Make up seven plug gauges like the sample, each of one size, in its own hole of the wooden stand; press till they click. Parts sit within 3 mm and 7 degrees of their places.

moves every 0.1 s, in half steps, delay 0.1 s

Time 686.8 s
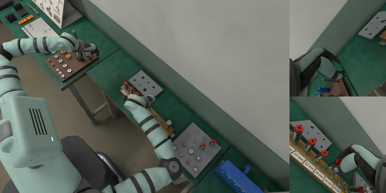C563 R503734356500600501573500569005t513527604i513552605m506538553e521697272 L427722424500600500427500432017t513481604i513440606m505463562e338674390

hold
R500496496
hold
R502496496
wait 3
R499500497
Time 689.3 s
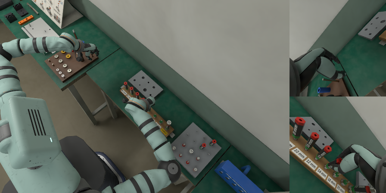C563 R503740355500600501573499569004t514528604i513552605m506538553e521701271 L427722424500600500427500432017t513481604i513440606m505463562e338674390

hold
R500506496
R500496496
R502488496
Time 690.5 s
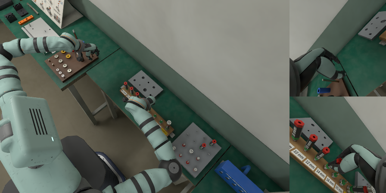C563 R503738355500600501573499569004t514528604i513552605m506538552e521699271 L427722424500600500427500432017t513481604i513440606m505463562e338674390

Rt500506498i501494498
Rt500499500i500501500
Rt500499500i500501500
Rt500499500i500501500
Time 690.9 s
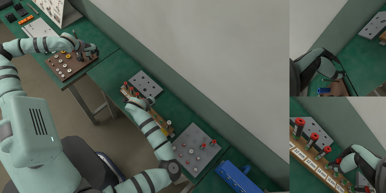C563 R503739355500600501573499569007t514527604i513554605m506538553e521700271 L427722424500600500427500432017t513481604i513440606m505463562e338674390

Rt500498500i500502500
Rt500494500i500505500m500500501
Rt500492500i500507500m500499505
Rt499493500i500505500
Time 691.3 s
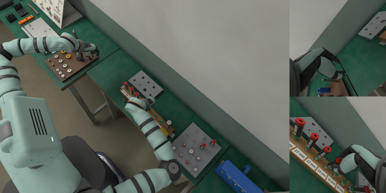C563 R503739355500600501573499569012t514523604i513557605m506538553e521700271 L427722424500600500427500432017t513481604i513440606m505463562e338674390

Rt499496500m500500505
Rm500500505
hold
Rm500499503
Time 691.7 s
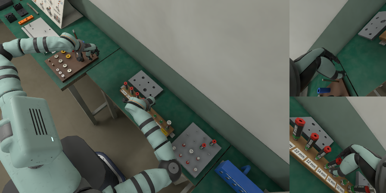C563 R503739355500600501573500569019t513517604i513561605m506537560e521700271 L427722424500600500427500432017t513481604i513440606m505463562e338674390

Rm500500502
hold
Rm499500502
hold
R499494497
R502474496
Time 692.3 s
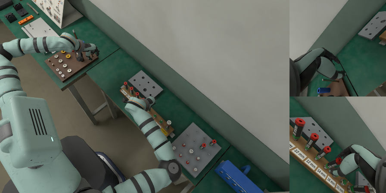C563 R503739355500600501573499569019t513517604i513561605m505536562e521700271 L427722424500600500427500432017t513481604i513440606m505463562e338674390

R509450491
R533444477m500500499
R560450462
R578464449
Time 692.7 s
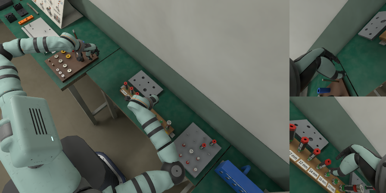C563 R508730352500600501573499569019t513517604i513561605m505536563e523695269 L427722424500600500427500432017t513481604i513440606m505463562e338674390

R587476445
R592484446
R591486447
R589494446
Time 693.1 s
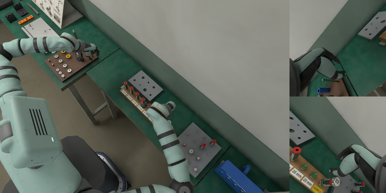C563 R528725340500600501573500569019t513517604i513561605m505536562e528692253 L427722424500600500427500432017t513481604i513440606m505463562e338674390

R590502445
R592508446
R592510446
R592512446
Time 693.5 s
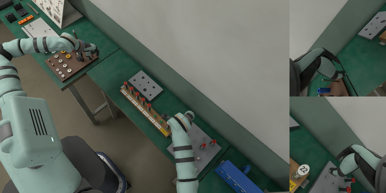C563 R549726329500600501573500569019t513517604i513561605m505536562e530692239 L427722424500600500427500432017t513481604i513440606m505463562e338674390

R589512446
R589512446
R588510448
R582510451
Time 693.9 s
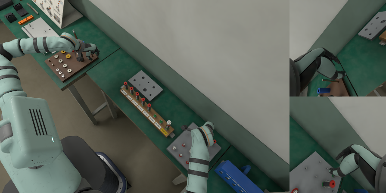C563 R569730317499600501573500569019t513517604i513561605m505536562e529693230 L427722424500600500427500432017t513481604i513440606m505463562e338674390

R569512458
R543522471
R518526487
R505518496
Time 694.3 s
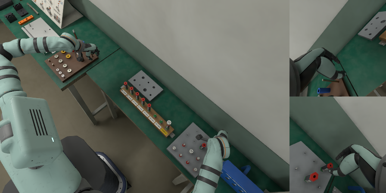C563 R582735309499600501573500569019t513517604i513561605m505536562e529695228 L427722424500600500427500432017t513481604i513440606m505463562e338674390

R499506497
hold
hold
R498498499
hold
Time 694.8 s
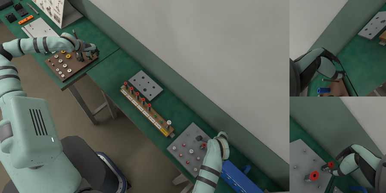C563 R582736309500600501573499569019t513517604i513561605m505536562e529696228 L427722424500600500427500432017t513481604i513440606m505463562e338674390

R497498501
hold
hold
hold
R498512499
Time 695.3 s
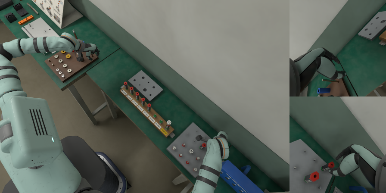C563 R582736309500600501573500569019t513517604i513561605m505536562e529696229 L427722424500600500427500432017t513481604i513440606m505463562e338674390

R496530498
R498536499
R498532499t500502500i500498500
R498518499t500504499i500496499
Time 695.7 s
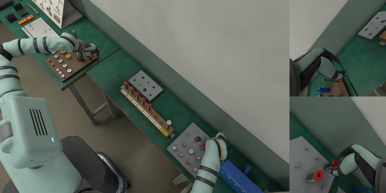C563 R582742310500600501573500569019t513517604i513561605m505536562e528698229 L427722424500600500427500432017t513481604i513440606m505463562e338674390

R499506497t500502500i500499500
Rt500503500i500497500
Rt500506499i500494499m500500498
Rt500507499i500493499m501500497
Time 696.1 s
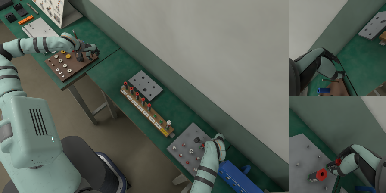C563 R582745309500600501573499569014t513521604i513558605m505536562e528700229 L427722424500600500427500432017t513481604i513440606m505463562e338674390

Rt501509498i501491498
R498496499t501508498i501492498m500500497
hold
Rm500500497
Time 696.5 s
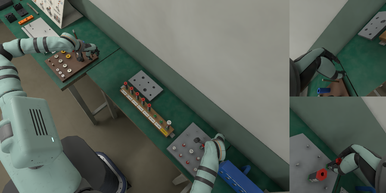C563 R582745310500600501573500569005t513527603i513552604m505536558e528700229 L427722424500600500427500432017t513481604i513440606m505463562e338674390

Rt500507499i501493499
Ri501493498m500500497
Ri501492498
Rt501508498i501491498m500501498
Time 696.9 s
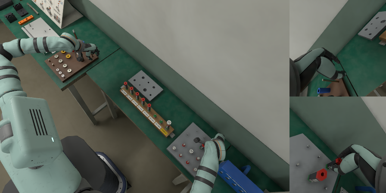C563 R582745310500600501573499569005t513527604i513552605m506536555e528700229 L427722424500600500427500432017t513481604i513440606m505463562e338674390

hold
Rt501510497m500501499
hold
hold
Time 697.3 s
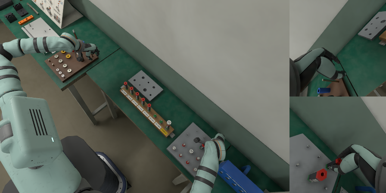C563 R582745310500600501573499569005t513527604i513552605m506537553e528700229 L427722424500600500427500432017t513481604i513440606m505463562e338674390

R497496496
hold
hold
hold
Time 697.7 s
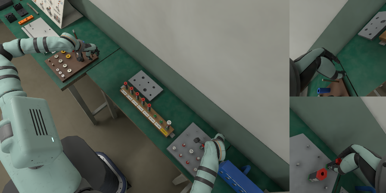C563 R582745309500600501573499569005t513527604i513552605m505537553e528700229 L427722424500600500427500432017t513481604i513440606m505463562e338674390

R498482499
R496468500
R483458506
R464450516
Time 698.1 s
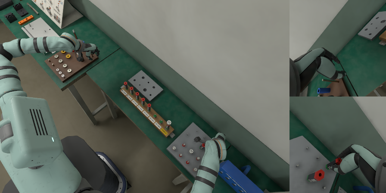C563 R581741310500600501573499568005t513527604i513552605m505537553e528698228 L427722424500600500427500432017t513481604i513440606m505463562e338674390

R438456530
R419464540
R412468543
R411470545i502490497
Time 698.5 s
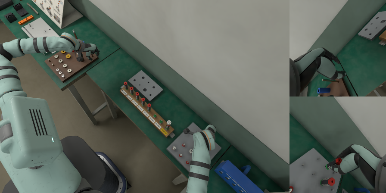C563 R567732317500600501573499568005t513527604i513552605m505537553e529695229 L427722424500600500427500432017t513481604i513440606m505463562e338674390

R411468545
R410468544
R410470544
R410472544
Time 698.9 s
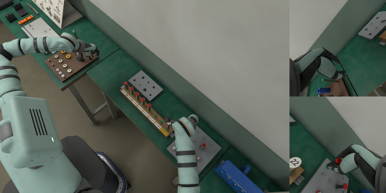C563 R547726328500600501573499568005t513527604i514552605m505537553e530693235 L427722424500600500427500432017t513481604i513440606m505463562e338674390

R411478545
R410488546
R409502545
R412514543
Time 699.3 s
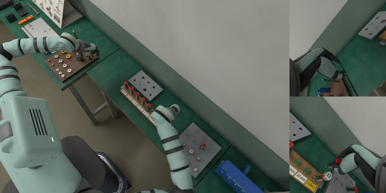C563 R525723340500600501573499568005t513527604i514552605m505537553e529691252 L427722424500600500427500432017t513481604i513440606m505463562e338674390

R422524537
R438530530
R464534516
R487534502
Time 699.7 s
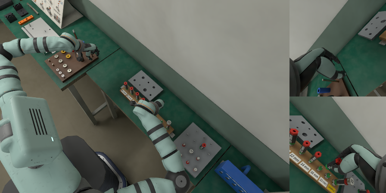C563 R512729346500600501573499569005t513527604i514552605m505537553e526694261 L427722424500600500427500432017t513481604i513440606m505463562e338674390

R497522496
R500508496
hold
hold
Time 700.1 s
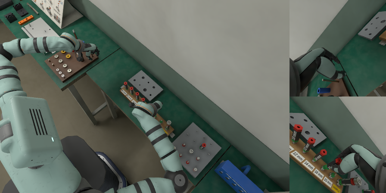C563 R511734347500600501573500569005t513527604i514552605m505537553e525697262 L427722424500600500427500432017t513481604i513440606m505463562e338674390

R502500501
R502504501
R501506498t502509498
R501506498
R499506497
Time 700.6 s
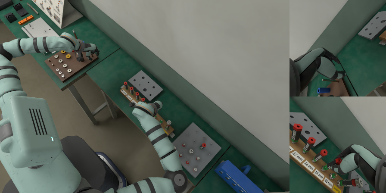C563 R512735347500600501573500569005t513527604i514552605m505537553e525698262 L427722424500600500427500432017t513481604i513440606m505463562e338674390

R499506497
hold
hold
hold
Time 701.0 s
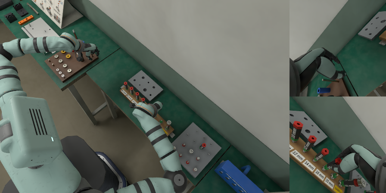C563 R512737347500600501573500569005t514527604i514552605m505537553e525699262 L427722424500600500427500432017t513481604i513440606m505463562e338674390

hold
R498504495t502516495i502485494
R498510495t503522491i503479490
R498514495i503478490
R498516495t502523491i503478490
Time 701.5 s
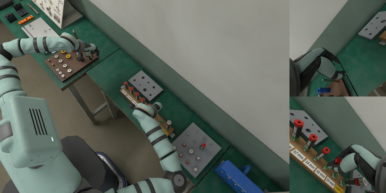C563 R511739347500600501573500569004t514527604i514551605m505537553e525700261 L427722424500600500427500432017t513481604i513440606m505463562e338674390

R498518495
R500522496
R502522496
hold
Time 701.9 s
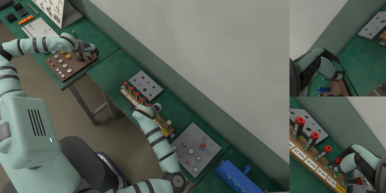C563 R511740347500600502573499569004t514528604i514551605m505538552e524701261 L427722424500600500427500432017t513481604i513440606m505463562e338674390

R500504496
R499494497
R501486498
R500482496
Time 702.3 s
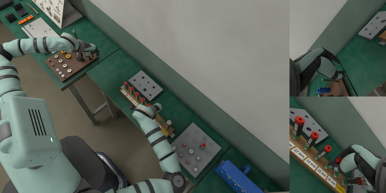C563 R511740347500600501573499569004t514528604i515551605m505538553e525701261 L427722424500600500427500432017t513481604i513440606m505463562e338675390

R498482495
hold
hold
hold
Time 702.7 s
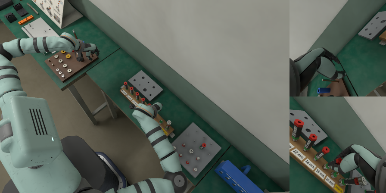C563 R511738346500600501573499569004t513527604i515551605m505538553e525700261 L427722424500600500427500432017t513481604i513440606m505463562e338674390

hold
hold
hold
hold
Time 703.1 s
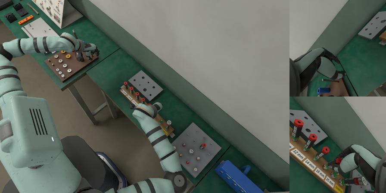C563 R512738346500600501573499569004t513527604i515551605m505538553e525700261 L427722424500600500427500432017t513481604i513440606m505463562e338674390

hold
R500504496
R500508496t502518493i502483493
R499506497t500506498i500494498
R499500497t500499500i499500500
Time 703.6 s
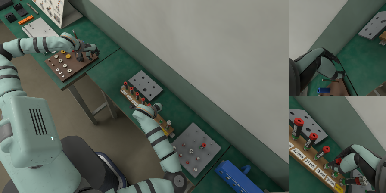C563 R512739346500600501573499569004t513527604i516551605m505538553e525701261 L427722424500600500427500432017t513481604i513440606m505463562e338674390

Rt500499500i499501500
Rt500499500i500502500
Rt500498500i500502500
Rt500494500i500506500m500500501
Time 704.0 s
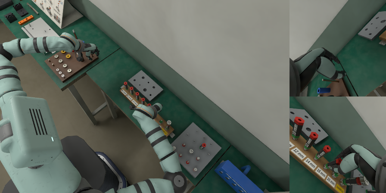C563 R512739346500600501573499569008t513525604i514553605m505538553e525701261 L427722424500600500427500432017t513481604i513440606m505463562e338674390

Rt500492500i499508500m500499505
Rt500494500i499506500m500500505
Ri499502500m500500505
Rt500499500i499500500m500500505
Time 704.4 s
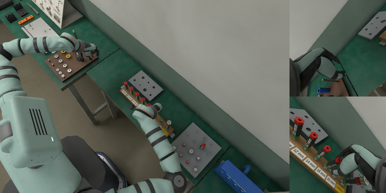C563 R512739346500600501573499569019t513518604i514561605m505537557e525701261 L427722424500600500427500432017t513481604i513440606m505463562e338674390

hold
hold
Rm500500502
R502484496m500500502
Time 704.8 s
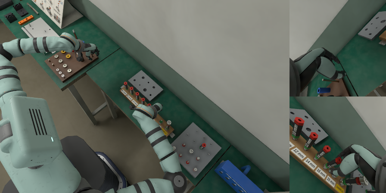C563 R511739346500600501573499569019t513517604i513561605m505537561e525701261 L427722424500600500427500432017t513481604i513440606m505463562e338674390

R503458495m500500503
R519442483m500500501
R545440463
R567448448
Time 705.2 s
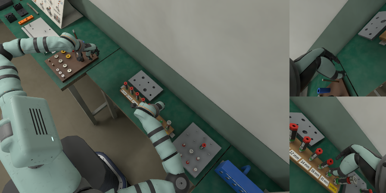C563 R515731344500600501573499569019t513517604i513561605m506536563e526696259 L427722424500600500427500432017t513481604i513440606m505463562e338674390

R582466438
R589484435
R589498435
R589506435
